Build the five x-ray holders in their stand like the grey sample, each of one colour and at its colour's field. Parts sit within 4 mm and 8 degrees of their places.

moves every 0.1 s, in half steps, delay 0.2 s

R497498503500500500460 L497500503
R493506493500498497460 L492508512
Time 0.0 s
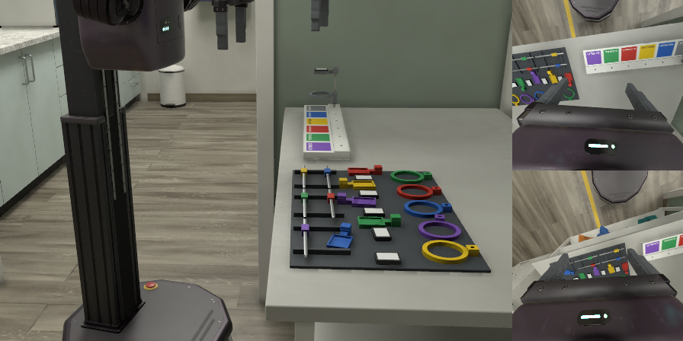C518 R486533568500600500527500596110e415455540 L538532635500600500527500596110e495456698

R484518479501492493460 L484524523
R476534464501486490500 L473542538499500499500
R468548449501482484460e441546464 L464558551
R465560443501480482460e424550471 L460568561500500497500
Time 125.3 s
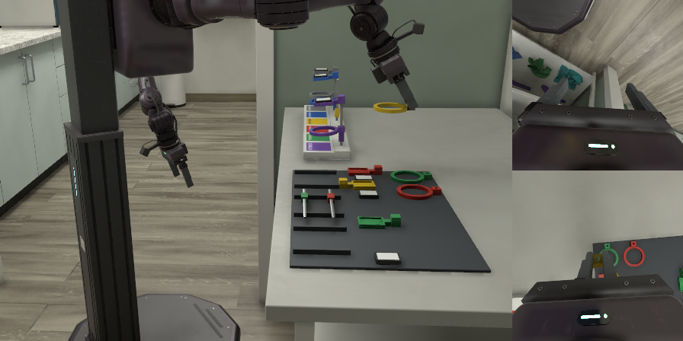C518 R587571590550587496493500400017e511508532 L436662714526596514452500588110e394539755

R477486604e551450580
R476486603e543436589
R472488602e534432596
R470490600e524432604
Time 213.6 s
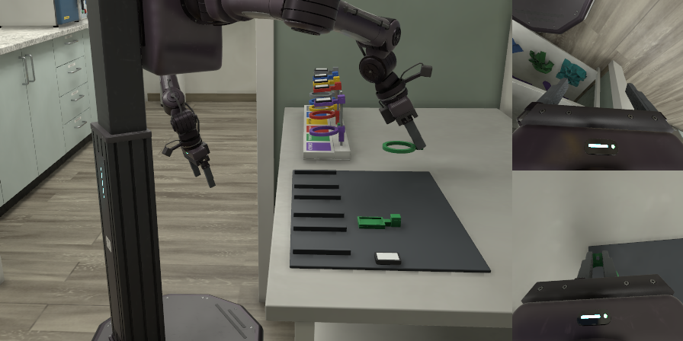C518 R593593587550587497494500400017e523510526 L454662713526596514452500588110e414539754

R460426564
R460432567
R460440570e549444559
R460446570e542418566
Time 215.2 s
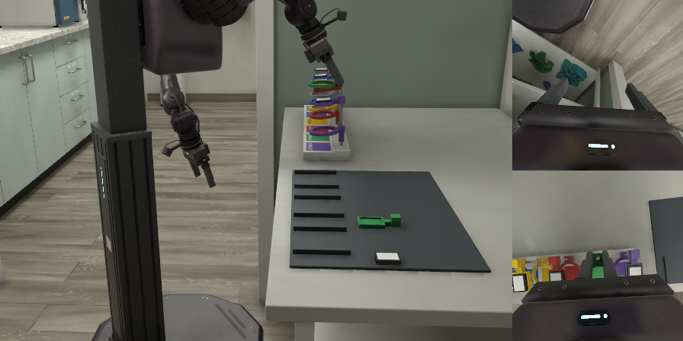C518 R553570649550587496492500400017e539465595 L454662714526596514452500588110e414538754

hold
hold
hold
hold
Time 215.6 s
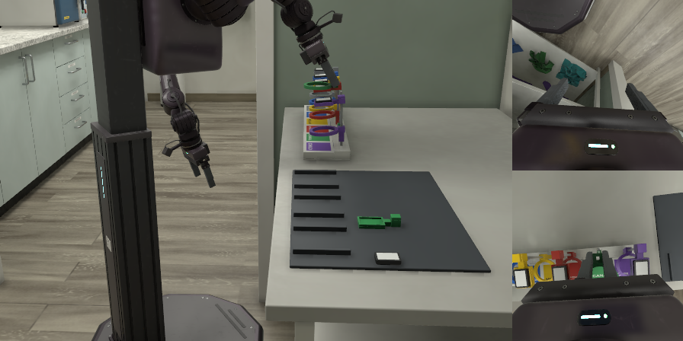C518 R552571651550587496492500400017e538466600 L454662714526596514452500588110e414539754

hold
R500498494
hold
hold
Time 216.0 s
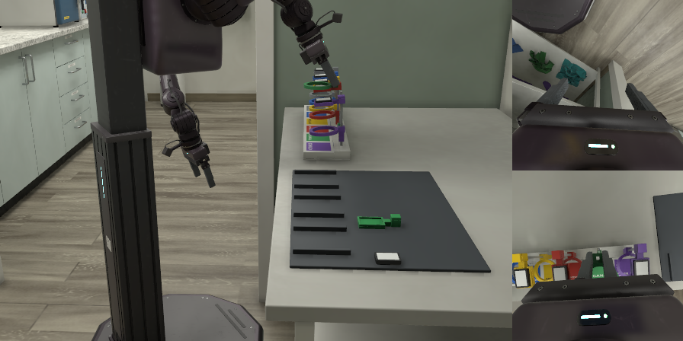C518 R552571651550587496492500400017e538466600 L454662714526596514452500588110e414539754

hold
R508500497
R518502495
R521504495
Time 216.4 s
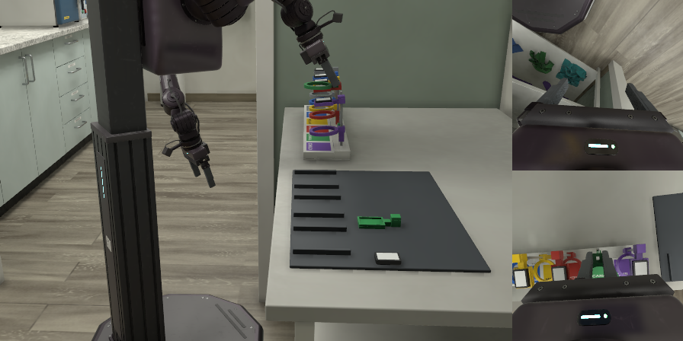C518 R552571651550587496492500400017e538466599 L454662714526596514452500588110e414539754

R517504496
R510508498
R503514497
R498520496
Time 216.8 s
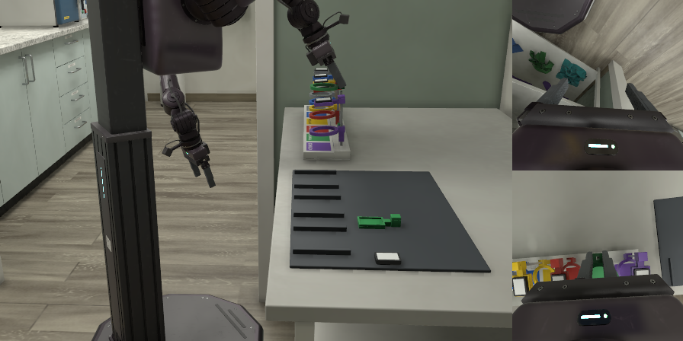C518 R556572651550587496492500400017e539467598 L454662714526596514452500588110e414539754

R497522497
R499514499
hold
hold
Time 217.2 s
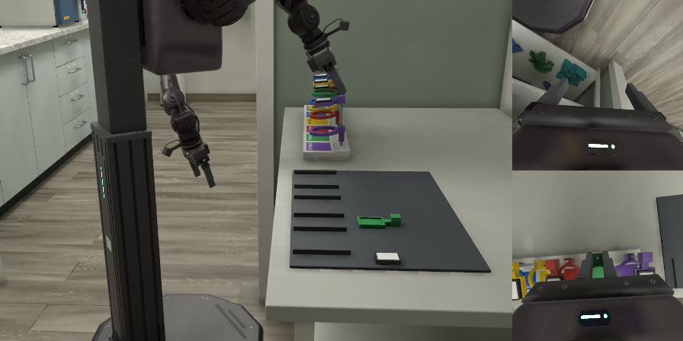C518 R556576651550587496492500400017e541469599 L454662714526596514452500588110e414539754

hold
R498516496
R500534497
R500550497e508526529
R499556499
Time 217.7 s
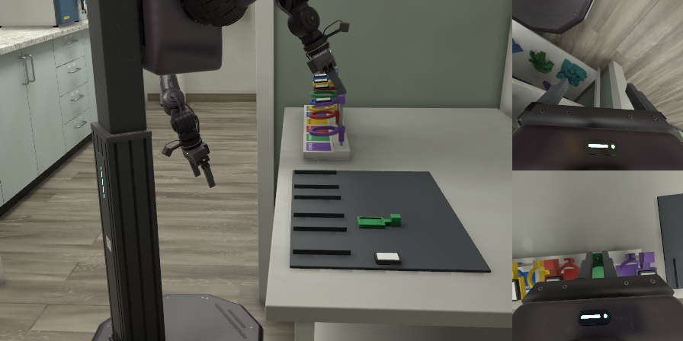C518 R556578651550587496492500400017e541471600 L454662714526596514452500588110e414539754

R497556497
R498550496
R498538496
R499524499500500500519e510528507
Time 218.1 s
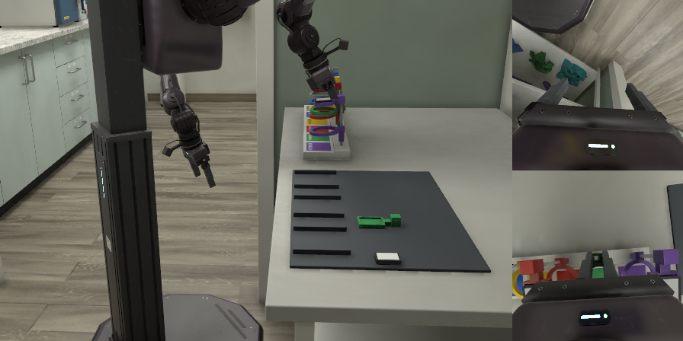C518 R557590651550587496492500400017e544477606 L454662714526596514452500588110e414538754

R499510499
hold
hold
R500500497
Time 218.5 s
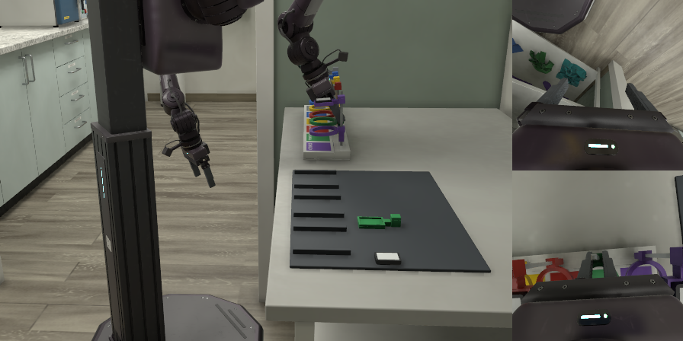C518 R556596651550587496492500400017e545483608 L454662714526596514452500588110e414538754

hold
hold
hold
hold
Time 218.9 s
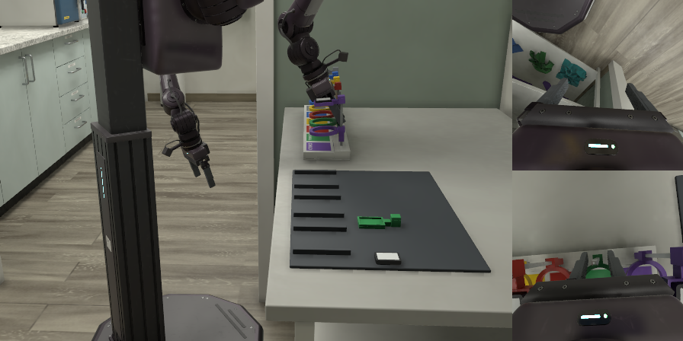C518 R556596651550587496492500400036e545483608 L454662714526596514452500588110e414538754

hold
R484482499
R467462500
R459438500
R459420500
R473404500e465430479
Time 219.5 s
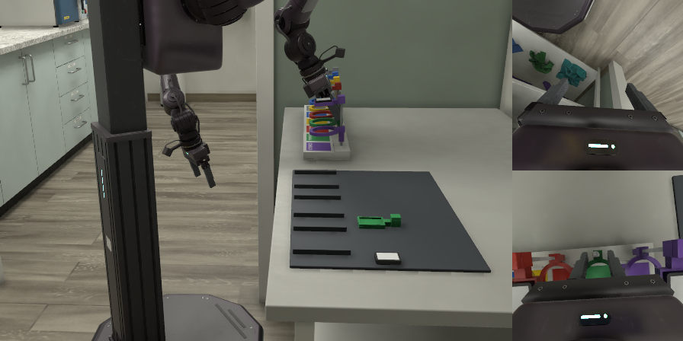C518 R553592651550587496492500400036e544480608 L454662714526596514452500588110e414538754

R487398496e452414467
R499406486e447418454
R509424473e461440442
R522456450500500503500e487472426
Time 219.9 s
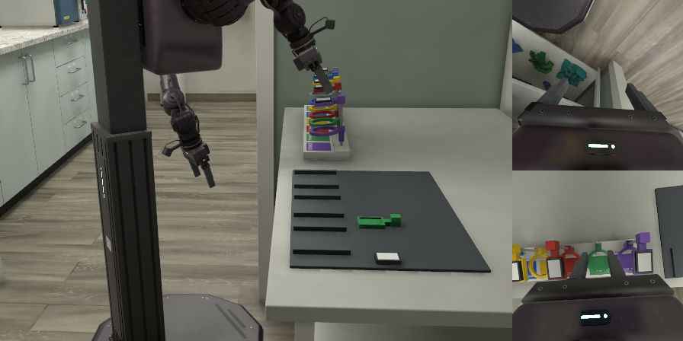C518 R547572651550587496492500400036e537465603 L454662714526596514452500588110e414539754

R535488429500500506500e510504409
R545512413500500506500e523530396
R548524403e520540390
R548526403502500504500
